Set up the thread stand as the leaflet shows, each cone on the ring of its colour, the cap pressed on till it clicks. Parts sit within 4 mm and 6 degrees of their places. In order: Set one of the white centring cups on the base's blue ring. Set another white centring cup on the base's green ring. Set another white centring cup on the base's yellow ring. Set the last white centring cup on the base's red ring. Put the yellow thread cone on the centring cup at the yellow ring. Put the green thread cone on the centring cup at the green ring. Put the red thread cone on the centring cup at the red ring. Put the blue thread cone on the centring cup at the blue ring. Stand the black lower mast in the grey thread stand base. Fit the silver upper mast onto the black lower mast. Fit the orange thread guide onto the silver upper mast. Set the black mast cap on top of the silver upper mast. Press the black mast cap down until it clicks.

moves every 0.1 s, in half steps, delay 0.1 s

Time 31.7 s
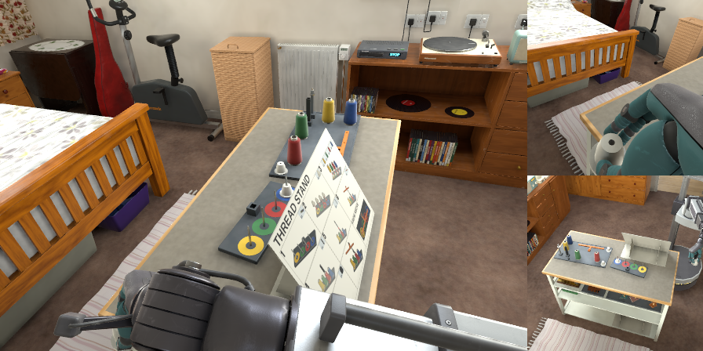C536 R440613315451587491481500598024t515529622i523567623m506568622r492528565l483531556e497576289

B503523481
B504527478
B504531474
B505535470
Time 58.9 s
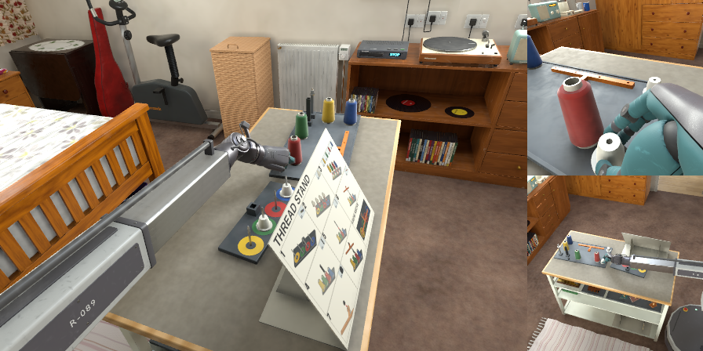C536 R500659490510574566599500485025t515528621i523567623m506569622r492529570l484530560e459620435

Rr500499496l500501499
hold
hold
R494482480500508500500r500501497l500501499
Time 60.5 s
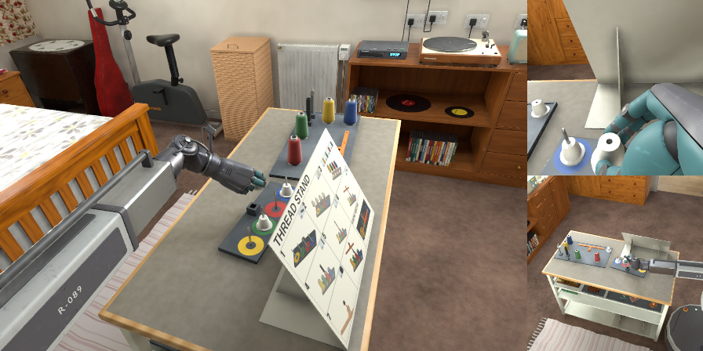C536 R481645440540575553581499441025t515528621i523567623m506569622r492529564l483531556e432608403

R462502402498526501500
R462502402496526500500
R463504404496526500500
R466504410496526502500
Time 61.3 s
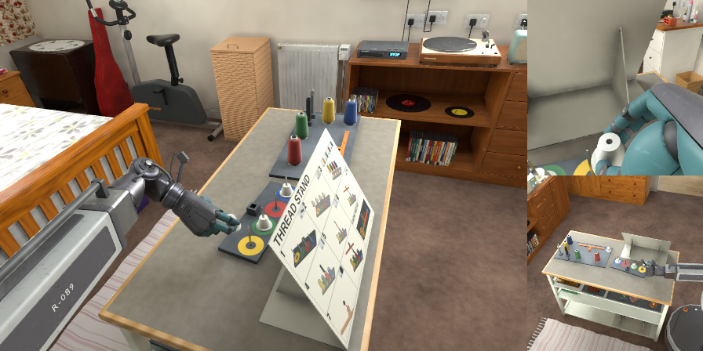C536 R466645401555576535556497418025t515528621i523567623m506569622r492529564l483531556e417608380

hold
hold
hold
R520502512
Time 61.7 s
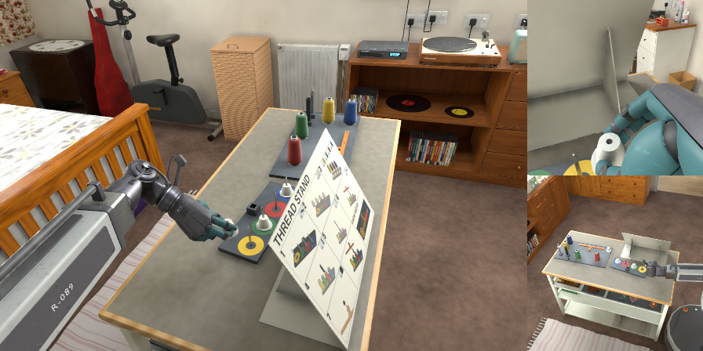C536 R465645398556576533554497416025t515528621i523567623m506569622r492529564l483531556e416608379

R536504522
R544506527
R544506527
R534504521
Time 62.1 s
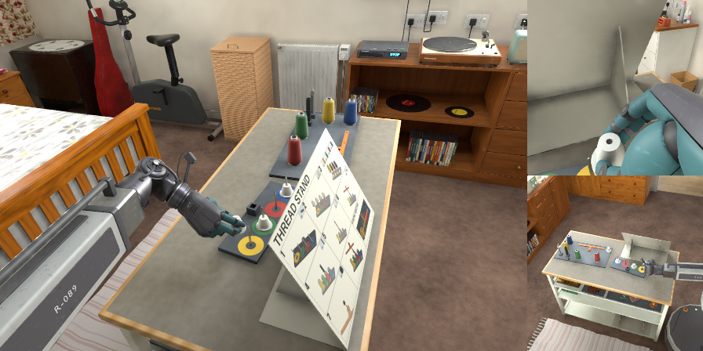C536 R471646402556576533554497416025t515528621i523567623m506569622r492529564l483531556e421608383

R524502515499500498500
R515504508
R506508503
R502510499
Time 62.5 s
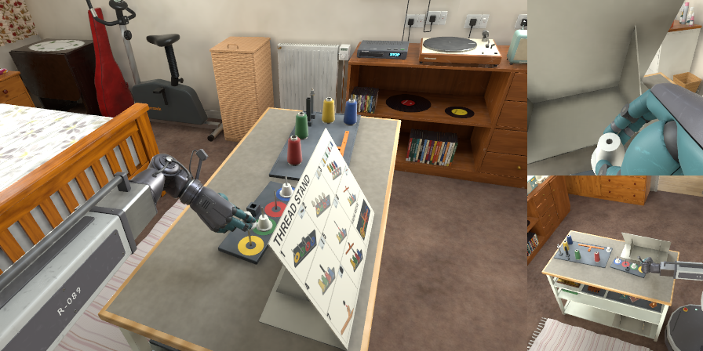C536 R477647406556576532554496416025t515528621i523567623m506569622r492529564l483531556e426610387

R502510499
R502512499
R500518500
R500530500t500511497r499500498
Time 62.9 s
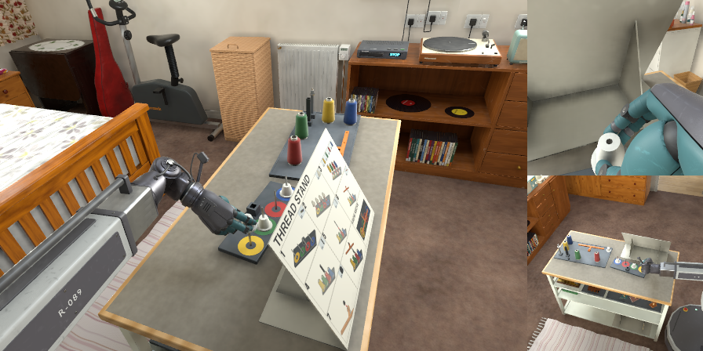C536 R477649406556576533554496416025t515528621i523567623m506569622r492529564l483531556e426611387

R503542501
R503550501
R503550501
R502542499
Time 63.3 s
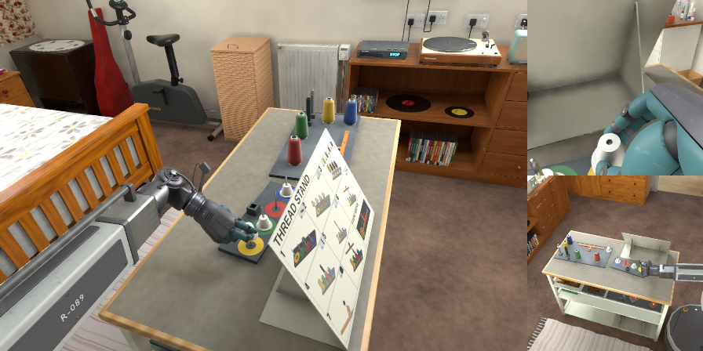C536 R477659406556576533554496416025t515528621i523567623m506569622r492528564l483531556e426621387

R502534499
R502526499
R503516501t501509498i500496499m500494498
R503508501t500503500i500499500m500498500r500500499
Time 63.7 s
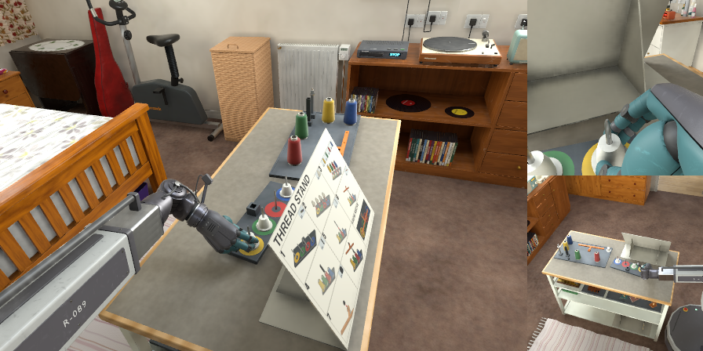C536 R477665406556576533554496416025t515528621i523567623m506569622r492528564l483531556e426625387

Rt500499500i500501500m500501500r501500500
Rr499500500
Ri500501500m500501500r499500500
Rt500499500m500501500r499500500
Rt500497500i500504500m500503500l500500501
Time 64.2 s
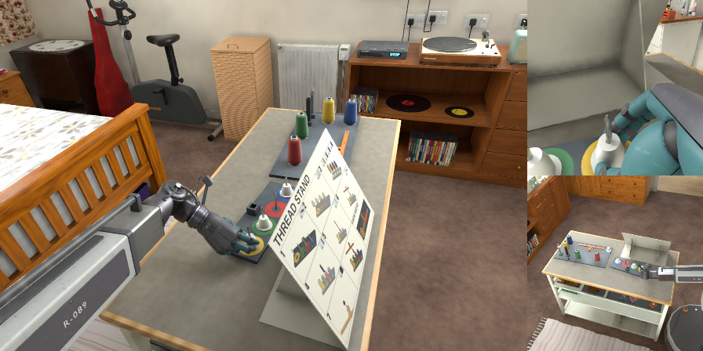C536 R477666406556576533554496416029t515526621i524569623m506571623r491528565l483531556e426626388

Rt500495500m500504500
Rt500496500i500504500m500503500r500500502l500500502
Rm500501500r500500505l500500507
Rr500502509l500500506
Ri500501500l500501509
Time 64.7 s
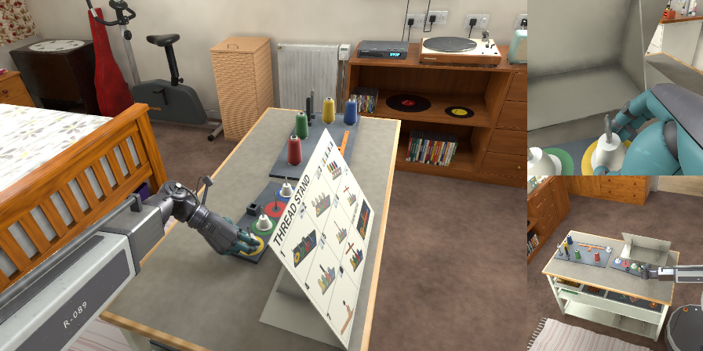C536 R477666406556576533554496416036t515522621i524573623m506574623r492528567l482531559e426626388

Rr500501505l500501504
Rr500502505l500501506
Rr500501503l500501502
R499498498l500501504
R489484492r500500501l500500503
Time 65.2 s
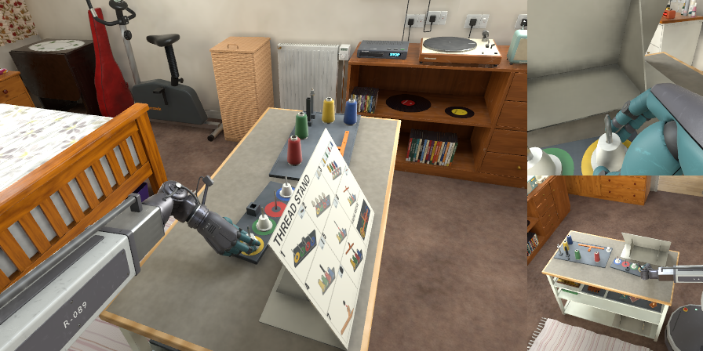C536 R477666406556576533554496416037t515522621i524574623m506574623r492531577l482532568e426626388

R476464485
R469446480
R467430481
R479414486
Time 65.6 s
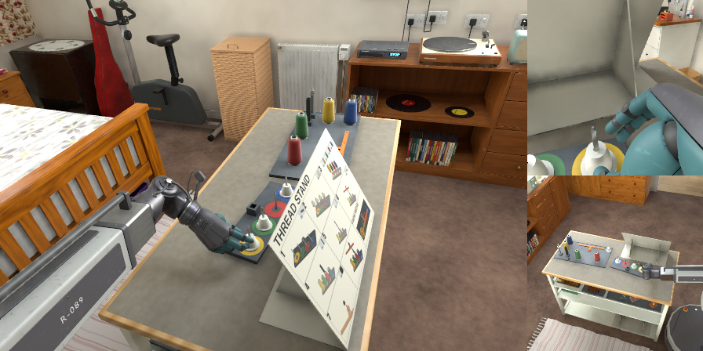C536 R471657402556576533554496416037t515522621i524574623m506574623r492531578l482532570e420616383

R494400494
R502394499
R504394503500500500500
R504394503
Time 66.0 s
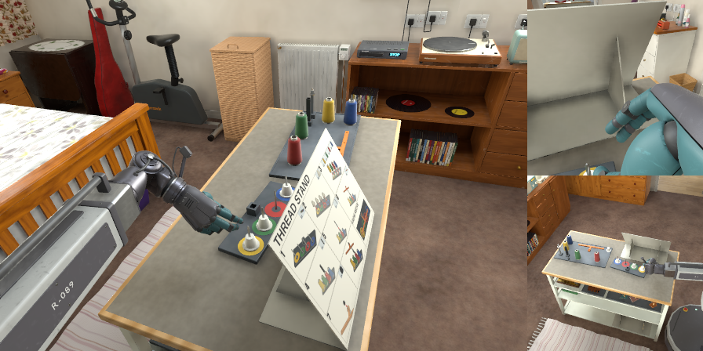C536 R469638401556576533554496416037t515522621i524574623m506574623r492531578l482532570e419602382

R505392502
R504392500
R504394500
R504400503
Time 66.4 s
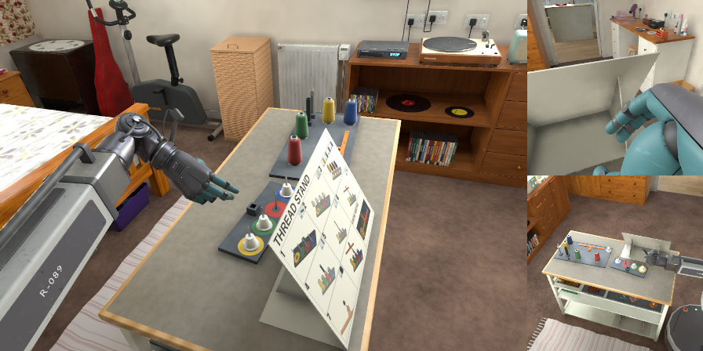C536 R469612401555577533554497416037t515522621i524574623m506574623r492531578l482532570e419578382

R504412503
R505434502
R505456502
R504478503
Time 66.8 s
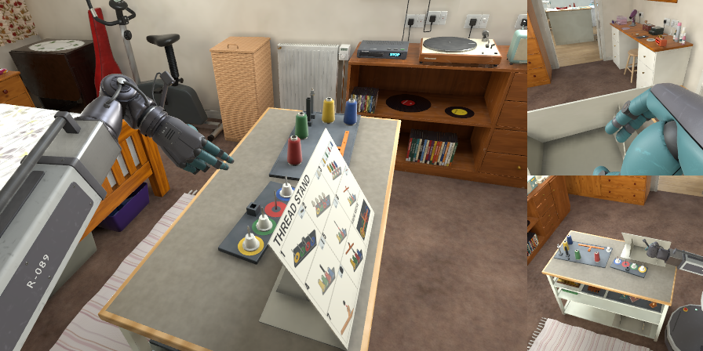C536 R469596401556577533554496416037t515522621i524574623m506574623r492531578l482532570e419568383

hold
hold
R504502500
hold
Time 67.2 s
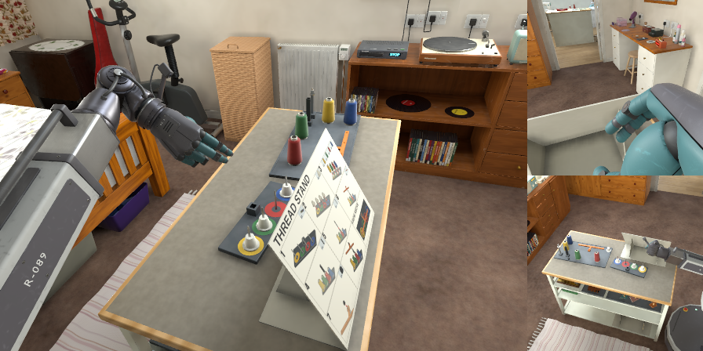C536 R469593401556576532554496416037t515522621i524574623m506574623r492531578l482532570e419566383

hold
hold
R504500500
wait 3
B500498501
B499494504
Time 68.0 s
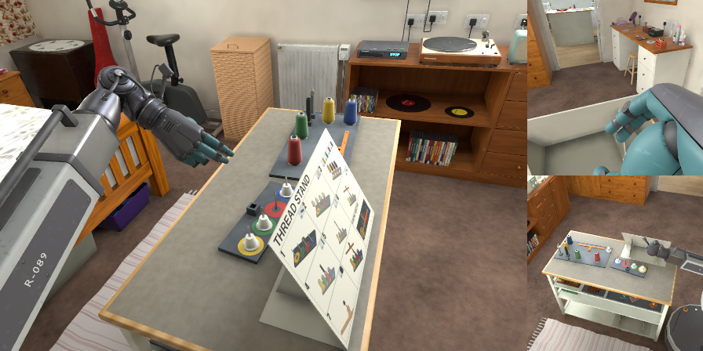C536 R469593401556576533554496416037t515522621i524574623m506574623r492531578l482532570e420566383

B499487507
B499480510
B498473514
B497467518
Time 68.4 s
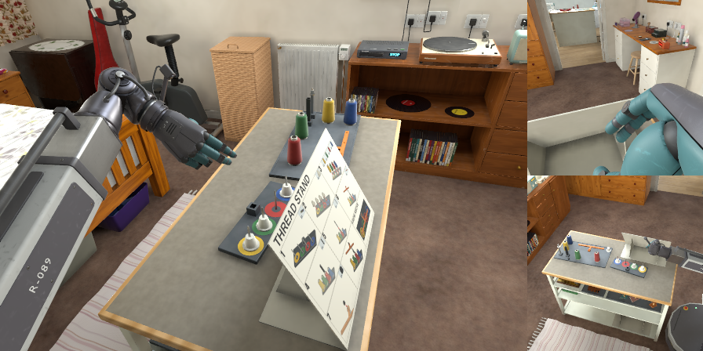C536 R471593399555576534556496417037t515522621i524574623m506574623r492531578l482532570e422566380

B497461521
B497455524
B497450526
B497445529
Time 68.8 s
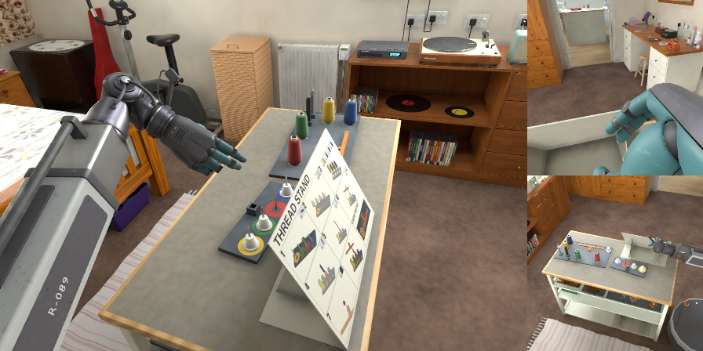C536 R477593393553576538562496422037t515522621i524574623m506574623r492531578l482532570e430566369

B497441532
B496437534
B496434535
B496431536
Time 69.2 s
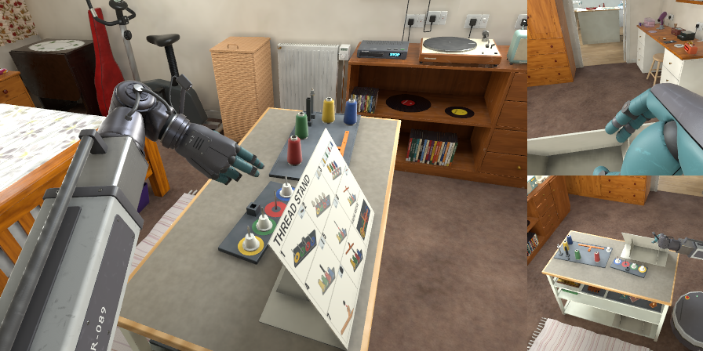C536 R485593386549576542569496428037t515522621i524574623m506574623r492531578l482532570e438566361

B497429537
B497429538
B496428539
B496428539
